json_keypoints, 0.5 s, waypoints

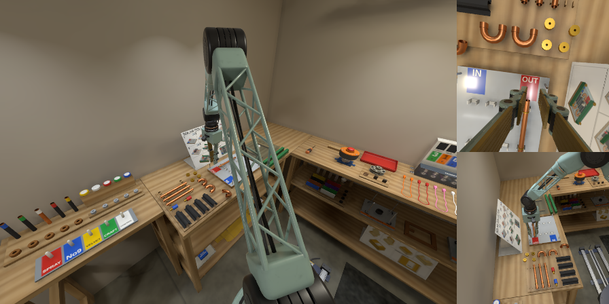R 767 -431 112, 1 -1 -100, 100 -2 1, 27. Base. Camera 43 147 759, 60 -60 -53, -71 -71 0
{"arm": {"points": [765.8, -429.5, 232.0, 743.0, -430.3, 111.9, 790.2, -431.3, 112.2]}, "base": [0.0, 0.0, 0.000]}

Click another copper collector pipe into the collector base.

{"arm": {"points": [786.4, -225.8, 230.7, 762.6, -225.0, 110.8, 809.9, -225.6, 110.7]}}
